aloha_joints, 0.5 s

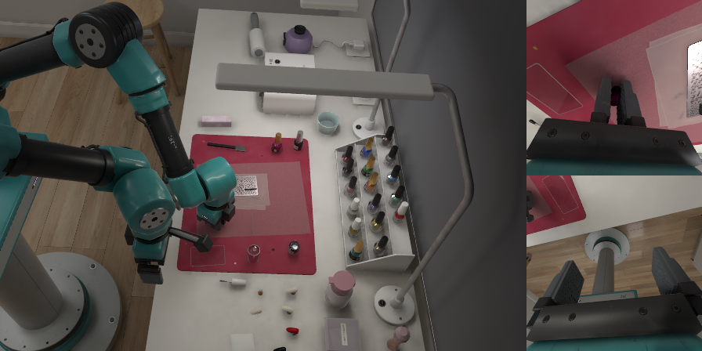R joints -15 27 114 -26 48 34, 558 -189 247, 0 0 -100, 0 -100 0, 94. L joints -19 59 98 -35 34 23, 645 33 22, 0 0 -100, 45 89 0, 12. Camera 742 -639 1136, 1 60 -80, 100 6 6
[-0.323, 1.031, 1.717, -0.608, 0.596, 0.399, 0.13, -0.263, 0.470, 1.981, -0.461, 0.839, 0.599, 1.00]

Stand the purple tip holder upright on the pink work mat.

[-0.356, 0.965, 1.855, -0.659, 0.545, 0.495, 0.09, -0.263, 0.470, 1.981, -0.461, 0.839, 0.599, 1.00]
